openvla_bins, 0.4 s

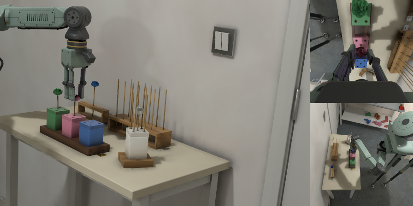R -258 -31 1566, -7 97 23, 71 -11 69, 31. Base. Camera 520, 8 -97 -23

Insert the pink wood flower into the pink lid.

128 128 128 128 128 128 88 128 128 128
